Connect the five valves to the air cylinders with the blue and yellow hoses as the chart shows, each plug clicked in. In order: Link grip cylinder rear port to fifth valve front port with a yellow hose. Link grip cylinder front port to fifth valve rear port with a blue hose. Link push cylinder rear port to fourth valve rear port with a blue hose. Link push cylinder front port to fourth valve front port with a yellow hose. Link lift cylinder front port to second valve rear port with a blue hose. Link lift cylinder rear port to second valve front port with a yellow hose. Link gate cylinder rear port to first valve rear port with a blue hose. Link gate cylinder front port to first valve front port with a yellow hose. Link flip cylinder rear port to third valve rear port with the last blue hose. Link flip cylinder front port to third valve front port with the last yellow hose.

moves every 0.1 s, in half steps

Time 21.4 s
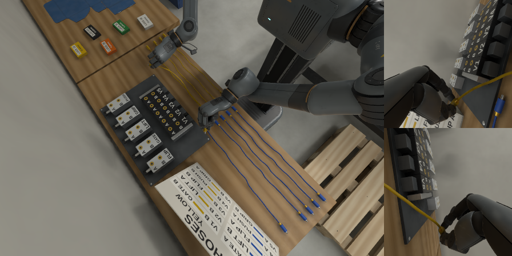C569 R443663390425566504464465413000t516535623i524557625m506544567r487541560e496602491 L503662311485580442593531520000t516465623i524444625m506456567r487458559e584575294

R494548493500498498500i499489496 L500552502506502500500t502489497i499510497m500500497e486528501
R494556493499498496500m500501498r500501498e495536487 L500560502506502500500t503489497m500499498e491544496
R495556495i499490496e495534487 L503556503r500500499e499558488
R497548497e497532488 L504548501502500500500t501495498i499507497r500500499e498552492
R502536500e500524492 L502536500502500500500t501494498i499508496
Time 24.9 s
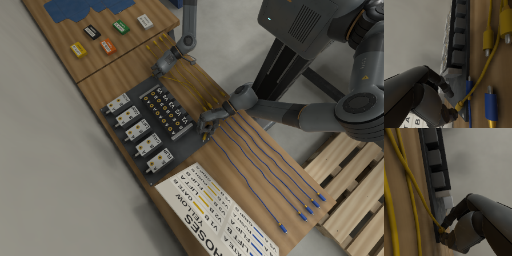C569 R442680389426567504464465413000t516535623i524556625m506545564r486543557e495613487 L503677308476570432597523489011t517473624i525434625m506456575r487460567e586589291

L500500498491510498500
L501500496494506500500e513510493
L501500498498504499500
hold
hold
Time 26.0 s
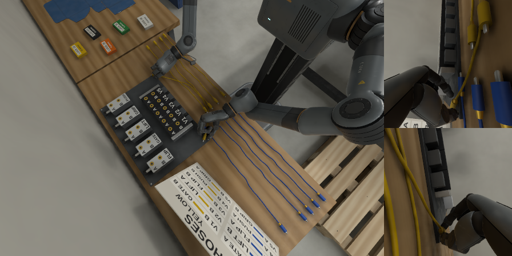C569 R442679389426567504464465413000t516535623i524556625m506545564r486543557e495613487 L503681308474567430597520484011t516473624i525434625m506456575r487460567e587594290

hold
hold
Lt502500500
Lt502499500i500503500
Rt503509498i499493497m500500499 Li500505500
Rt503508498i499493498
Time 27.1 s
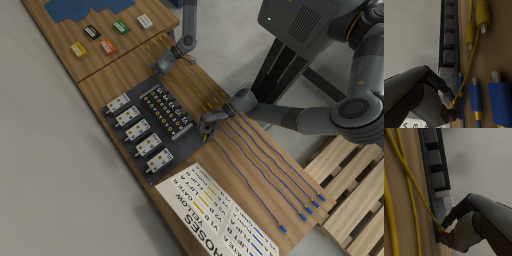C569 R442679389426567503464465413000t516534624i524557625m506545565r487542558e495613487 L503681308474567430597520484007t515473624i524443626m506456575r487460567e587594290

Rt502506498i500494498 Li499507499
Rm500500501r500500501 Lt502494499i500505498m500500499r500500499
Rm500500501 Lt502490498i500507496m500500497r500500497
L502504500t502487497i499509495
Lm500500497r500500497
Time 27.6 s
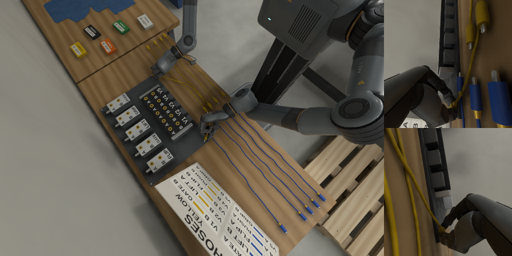C569 R442679389426567503464465413000t517534623i524557625m506544567r487542559e495613487 L503681308474567430597520484003t515472624i524448624m506456572r487460564e587594290

L500500502500496502500t502487497m500500497r500500497
L501496504501490504500m500500497r500500497
R500502500500500502500 L501492510502484508500m500500497r500500497
R500502500 L499488513502480510500t503491498i500507497m500500497r500500497
L501490514503476512500t503495499i500505499m500500497
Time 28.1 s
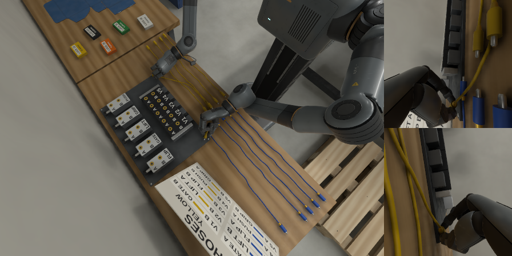C569 R442680389425566504465465413000t517534623i524557625m506544567r487542559e495614487 L503679310479566428596526497002t515470623i524447624m506456568r487460560e585597291

L502494516501474512500t503496499i500504499m500500497r500499498e477526514
L501498514501476512500m500500499e475528517
R500502500500500502500 L501500512501478510500i500505498r500499500e479528516
R500502500 L500506508501486506500t501496499m500500501e485520512
R500502500500502502500t501504499i500496499 L501512504501492504500i500503499r500500501
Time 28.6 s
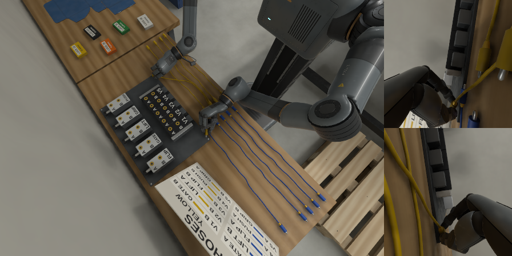C569 R442680389425566504465465413000t517535623i524557626m506544567r487542559e495614487 L503679313487566426593535514003t516471623i524447625m506456567r487458559e580604294

Rt500501500i500499500 Lt500499500i500501500
Rt500499500i500501500 L500504500t500501500i500499500m500500499r500500499
Rt500498500 Li500499500r500500499
Rt500498500i500502500 Lt500502500i500498500
Rt500497500i500502500 Lt500502500i500497500
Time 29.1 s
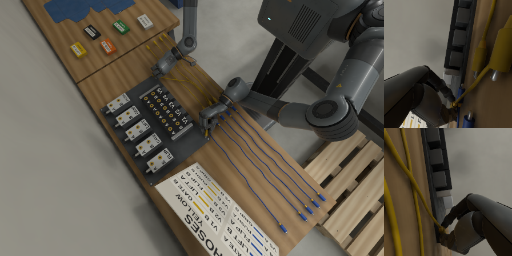C569 R442680389424565505464465413003t516532623i525559626m506544567r487542559e495615487 L504681313487566426592535515006t516473624i524445625m506456566r487459558e579605295

Rt501494500i501507499m500500501r500500501 Lt501504500i501493500m500500502r500500501
Rt501496500m500499504r500499504 Lt501502500i501491500m500500505r500501505
Rt501498500i501504499m500500505r500499505 Lt501500500m500500506r500501506
Ri500501500m500500506r500499505 Lt500497500m500500506r500501506
Lm500500504r500500504
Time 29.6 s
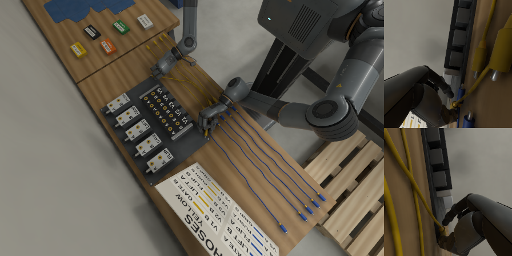C569 R442680389424565505464465413009t517528623i525565625m506544573r487541565e495615487 L504680313487566426592535515011t516474624i525436625m506456573r487460565e579605295

Rm500500503r500499502 Lm500500503
hold
R500500500r500500501 Lr500500501
hold
hold
R500502500 L502502500500506500500
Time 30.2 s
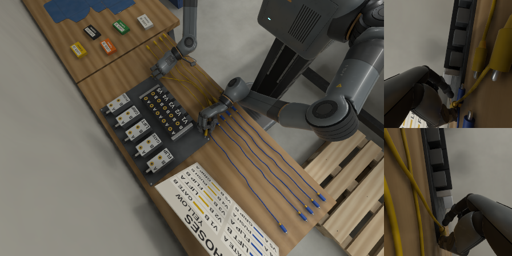C569 R442680389424565504464465413009t517528623i525565625m506544575r487540567e495615487 L504680313487566426592535515010t516472624i525436625m506456575r487460567e579605295

R499504502500498500500 L504502499500514500500
R499504504 L506502499500516500500
R501502504 L506504499500514500500
R500502502 L504504499500510500500
R500502502 L504502499500508500500
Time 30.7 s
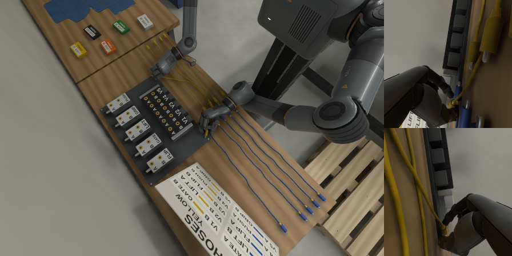C569 R441681389424565504465465413009t517528623i525565625m506544575r487540567e496614487 L505681313479566428594535504010t516472624i525436625m506456575r487460567e582603293

Lt501499500
hold
hold
Rt500504500i500495500 Lt500495500i499505500
hold
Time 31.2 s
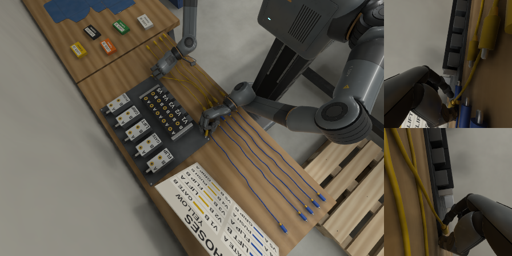C569 R442681390424565504465465413008t517529623i525564625m506544575r487540567e496614487 L505681313477566428594535502008t517471624i525436625m506456575r487460567e583602292

Rt500504500i500495500 Lt500495500i500505500
Rt500504500i500494499 Lt500495500i499505500
Ri500493499 Li499505500
Rt500504500 Lt501496499i500505499
Rt500503499 Lt502486496i499514495m500500498r500500498
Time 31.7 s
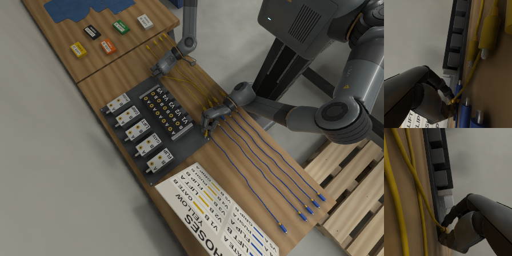C569 R442681389424565504465465413002t517534624i525560626m506544575r487540567e496614487 L505681313477566428594535502001t516466624i524441626m506456575r487460567e583602292

Rt501511496i499488495m500500498r500500498 Lt503478492i498522490m500500497r500500497
Rt502518493i498480491m500500497r500500497 Lt503477491i498523489
Rt502519493i498479490 Lm500500497r500500497
R499492502t503518493i498479490m500500497r500500497 L500490500t505482494i499519492m500500497r500500497
R499474502t505518494m500500497r500500497 L500472498t505489497i499513495m500500497
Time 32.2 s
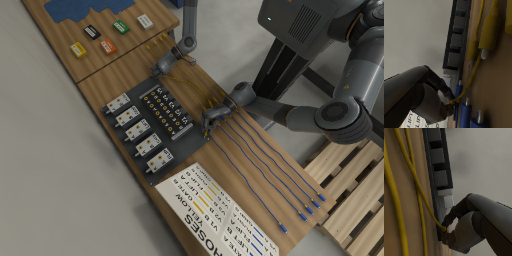C569 R441680390424565504465465413000t514536622i524558625m506544572r487540563e496614487 L505681313477566428594535502000t512462623i524443625m506456570r487460563e583602292

R500458502495502497500t506515495i499483493m500500497 L501458498505498503500t505491498i499511496m500500497r500500497e512470491
R501454504489508490500t505509498i499489496m500500497r500500497 L506454499512494507500m500500497
R501460506483512484500t505507498i499491497m500500497 L508460498521488509500m500500497r500500497
R500466508481516480500m500500497r500500497 L508466498525486510500i499511496m500500497r500499497
R498474509478518479500m500500497r500501497 L506472500528484512500
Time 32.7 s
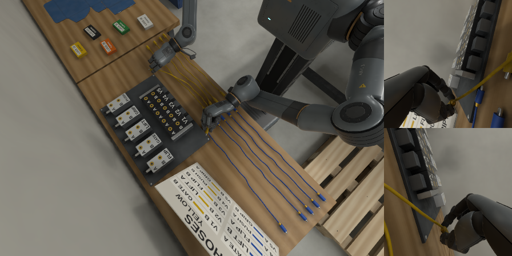C569 R442670391432574502454460420000t516535623i524558625m506544567r487541559e497606490 L506671313478574436591539514000t513464623i524443625m506456566r487459558e589597289

R495476505476518479500m500500497 L501474506530484511500m500499498e516494492
R492480502476518479500 L495478512530484511500m500499498r500499499e507496496
R487482499478518479500m500501498r500501499 L486478520528484512500
R484484494478518479500 L481480523528484512500
R482486492478518479500e495488495 L475482531530486511500
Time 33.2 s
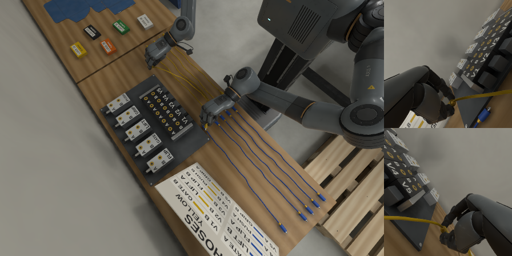C569 R440666391448585495434456439000t517535623i524558625m506545563r487542557e497603491 L504665317477586455582542538000t513464623i524443625m506455563r487458557e591597288

R479488491478518479500e495492495 L471482534530486511500
R479488491476518479500 L470482536528484512500
R481490490476518477500 L471484534528484512500t504488496i499513495r500499500
R483488492478516479500 L473484532528484512500t504490497i499511496
R488488495478516479500 L474486529530484511500t504488496i499513495e485512508
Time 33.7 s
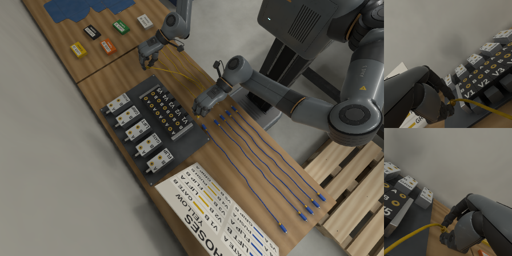C569 R435663388465592483417461460000t517535623i524558625m506545563r486542556e496602490 L496661327473593475571537560000t513463623i524443625m506455563r486457557e586601290

R491488498476518479500 L478488526530484513500t504490497i499511496e489514507
R494490501476518479500 L477488524530484513500e491516506
R495490505478518479500 L479490522530484513500t504488496i499513495e493518506
R497488505478518477500 L481490521530484511500t504490497i499511496
R499486504478518477500 L483490521528484512500t504488496i499513495
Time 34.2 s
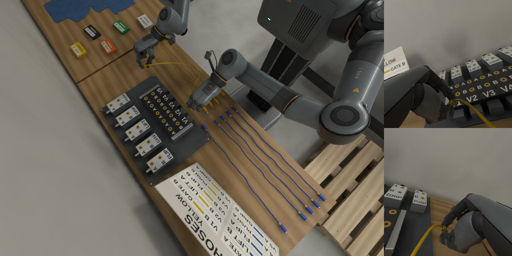C569 R434660388480592467405474482000t517535623i524558625m506545563r486542556e496600491 L489658334465593497557524579000t512463623i524443625m506455563r486457557e584605292

R501486506478518479500 L484488518528484513500t504490497i499511496
R502482508478516479500 L486486520530484513500t504489497i499512496
R504480507476516479500 L486486520530484511500
R504480507478518479500 L488484519530484511500t504488497i499513495e497512505
R503478505478518479500 L489484521530484513500
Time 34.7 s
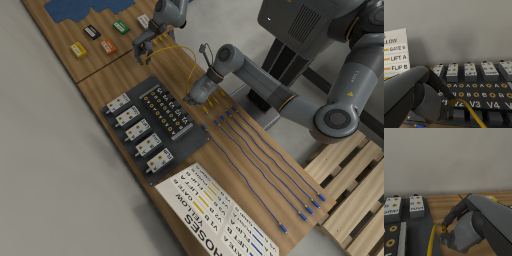C569 R435655389492587451400492502000t517535623i524558625m506545563r486542556e498594493 L485655340454587515542507590000t512463623i524443626m506455563r486457557e583611294

R504478507478518477500 L489484521528486513500t505487496i499514494
R506478507478516479500 L488486519526486512500t505486495i499514494
R503480505481514482500 L490486517525486510500
R503484505484512485500 L493488514520488507500t504490497i499510496
R503486503487510489500 L495490512516492506500
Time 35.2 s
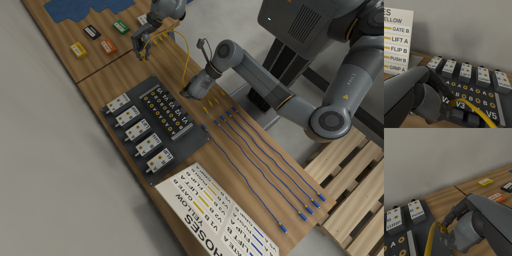C569 R436650390499577436402512516000t517535623i524558625m506545563r486542556e501586495 L482650346443577528530488595000t512463623i524443625m506455563r486457557e583616296

R503492503492506492500 L496494507512494505500
hold
hold
hold
hold
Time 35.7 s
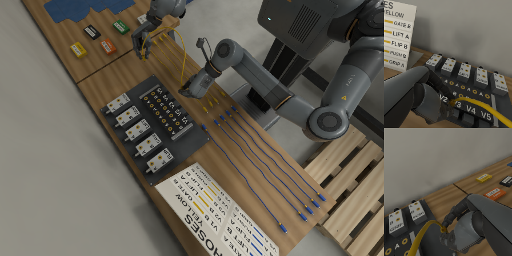C569 R437649390500574433403516518000t517535623i524558625m506545563r486542556e502584495 L481650347440574530528484595000t512463623i524443625m506455563r486457557e583618296

hold
Re501510504
Re501522506
Re502534508
Re505546513
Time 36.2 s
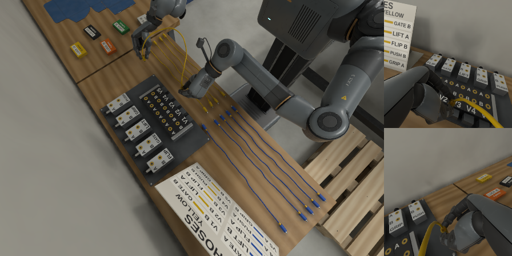C569 R437649390500574433403516517000t517535623i524558625m506545563r486542556e502588496 L481650347440574530528484595000t512463623i524443625m506455563r486457557e583618296

Re507558513 Le498492499
R500500502e505570511
R499498502500502500500e511574510
Re511584501
R500500500e512576499
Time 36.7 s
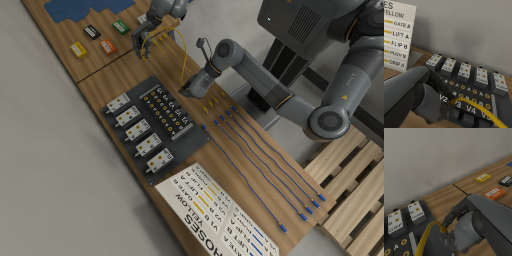C569 R437648390500574433403516518000t517535623i524558625m506545563r486542556e505606499 L481650347440574530528484595000t512463623i524443625m506455563r486457557e583617296

Re508542498
hold
hold
hold
R487502483500498500500 L499498494
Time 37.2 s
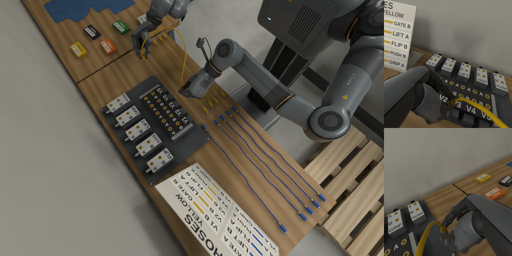C569 R436649390500574433403516518000t517535623i524558625m506545563r486542556e506612498 L481650347440574530528484595000t512463623i524443625m506455563r486457557e583617296

R476506463 L497498488
R465508443501496498500 L496500483
R458510432501494496500t502510497i499488495r500501500 L495502479
R452510424499492496500t503513496i499486494 L494502475
R448512418499490496500t503515495i499484493 L494500475
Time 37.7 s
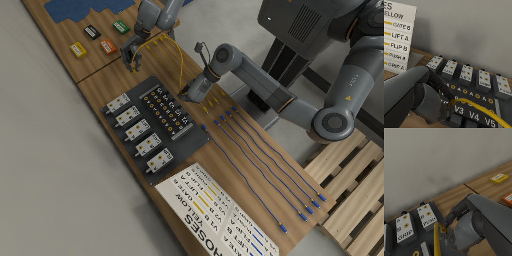C569 R426651373506574433402518512000t516535623i524558625m506545563r486543556e495620483 L480650342440574530528484595000t512463623i524443625m506455563r486457557e585616295

R443512415501486496500t504517494i499483493 L494500477
R441510414502482493500t504519493i498481491 L494500475
R443508413502480491500t504520493i498480491 L493500471
R445508415500482494500 L492500467
R450510416499486496500t505519493 L493502465
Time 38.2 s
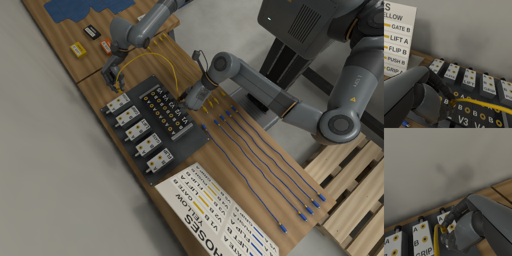C569 R411653350522574437403525496000t515536623i524557625m506545563r486543556e484623455 L478650334440574530528484595000t512463623i524443625m506455563r486457557e587616293

R457514418499488496500 L493502463
R472524429501492498500 L493502473
R486534444 L496502483
R497536464500500500500
R503532479
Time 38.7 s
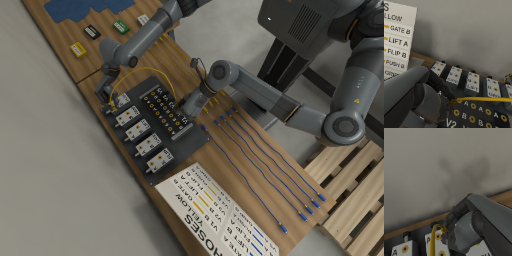C569 R406660334527574438404527490000t515536623i524557625m506545563r486543556e483621431 L476650329440574530528484595000t512463623i524443625m506455563r486457557e589615292

R504518491t506516495i498482493
Rt506509497i499488496
Rt505507498i499490497
R500500500
Ri499490496
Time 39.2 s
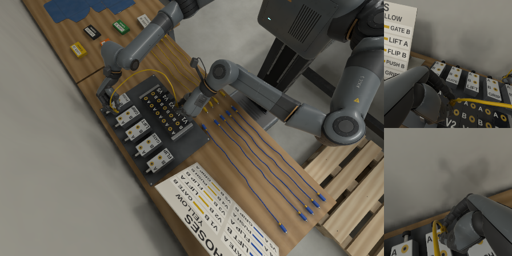C569 R406662334526574438404526491000t518535623i524558625m506545563r486543556e483622430 L476650329440574530528484595000t512463623i524443625m506455563r486457557e589615292

hold
hold
hold
hold
R503504487497500505500
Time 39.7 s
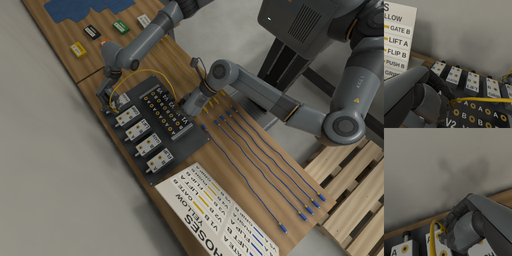C569 R406662333526574438404526491000t518534623i524558625m506545563r486543556e483622430 L476650329440574530528484595000t512463623i524443625m506455563r486457557e589615292

R506508476496500507500
R508512475495500505500t502510497i499489496
R504510483497500505500t502509497i499490496
R502512491
R501512498
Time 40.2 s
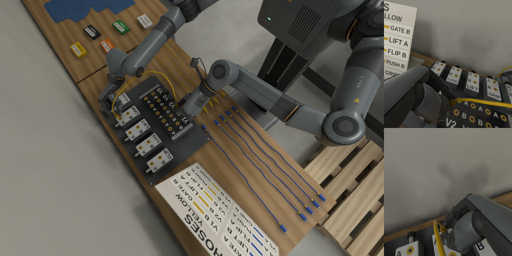C569 R407665328523573436403521490000t518534623i524558625m506545563r486543556e485624427 L476650329440574530528484595000t512463623i524443625m506455563r486457557e589615292

R500512502
R500510500
R500508500
R500508500
R500510502
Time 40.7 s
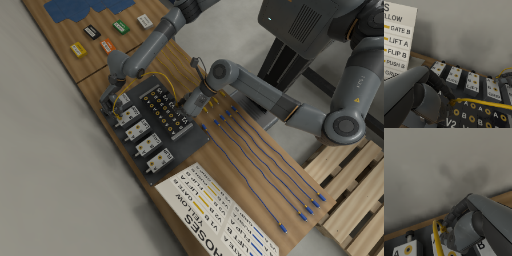C569 R407667329523573435403521490001t518534623i524557625m506545563r486543556e485625427 L476650329440574530528484595000t512463623i524443625m506455563r486457557e589615292

R500512500t502511497i499489496
Rt502514496i499487495
R502510500t502516495i499485494 L500500498
Rt502518494i499483493 Le500494498
Rt502519493i498481492
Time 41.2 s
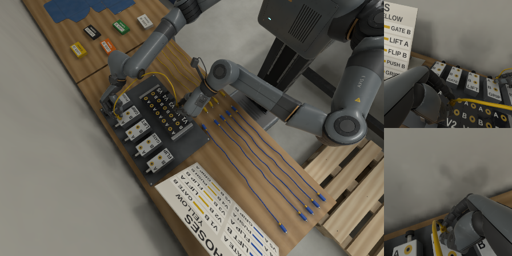C569 R407667328522573435403521490000t517535623i524557625m506545563r486543556e485625427 L477650329440574530528484595000t512463623i524443625m506455563r486457557e589615292

Rt503520493i499480491
hold
R500514502
R499518502
R498520500
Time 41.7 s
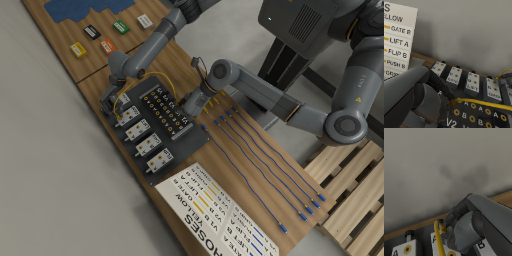C569 R407667329522573435403521490000t517535623i524557624m506545563r486543556e486625427 L477650329440574530528484595000t512463623i524443625m506455563r486457557e589614292

R500520500
hold
hold
hold
R499522502
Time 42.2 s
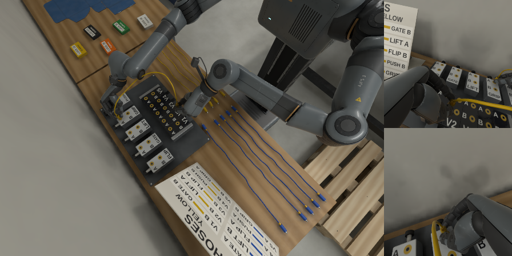C569 R407668328522573435403521490000t517535623i524557624m506545563r486543556e486625426 L477650329440574530528484595000t512463623i524443625m506455563r486457557e589614292

R496526501
R498526500
R499528502
hold
hold
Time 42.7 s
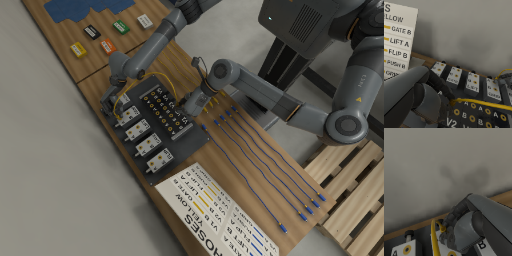C569 R407668328522572435403520490000t518535623i524556624m506545563r486543556e486625426 L477650329440574530528484595000t512463623i524443625m506455563r486457557e589614292

hold
R499528502
R499530502
R499532502t501520492
hold
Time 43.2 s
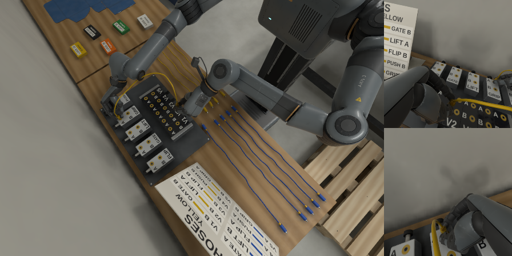C569 R407669328522572435403521490000t517534623i524556624m506545563r486543556e486626425 L477650329440574530528484595000t512463623i524443625m506455563r486457557e589615292

R499526502
hold
hold
R499518502
R499508502e498496507
R499502502t504520493e496494509
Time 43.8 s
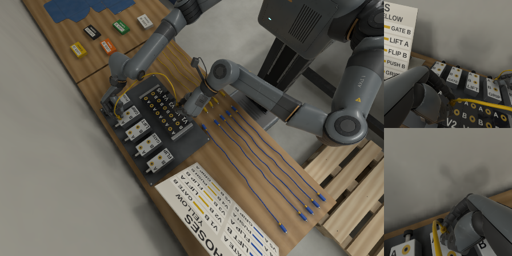C569 R407669328522573435403521490000t516534623i524556624m506545563r486543556e486625426 L477650329440574530528484595000t512463623i524443625m506455563r486457557e589615292

R499498502t503516495i499486494
Rt501505499i499495499
Rt500499500i500501500
Rt500499500i500501500
R500500502t500499499i500502499
Rt500498500i500502500
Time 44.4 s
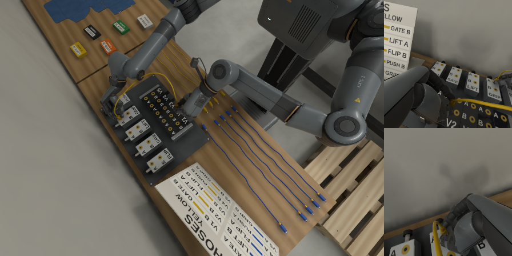C569 R407669329523573436403521490004t516532623i525558624m506545563r486543556e485625427 L476650329440574530528484595000t512463623i524443625m506455563r486457557e589615292

Rt500496500i500506500m500500502r500499502
Rt501496500i501506500m500499506r500499505
Rt501497500m500500506r500499505
Ri500503500m500500506r500499505
R500498502i500501501m500500506r500499505
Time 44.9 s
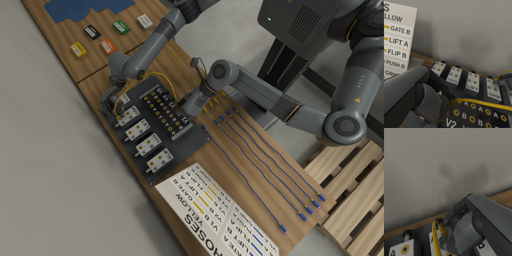C569 R407669329523573436403521490011t517528623i525565624m506545570r487542562e485625427 L476650329440574530528484595000t512463623i524443625m506455563r486457557e589615292

R497490511t500500501r500499504 L497500503
R491478523m500499504r500499503 L495502505
R487462536r500499502 L492502510500502500500
R487452547 L489502513501502498500
R486440559 L484504517
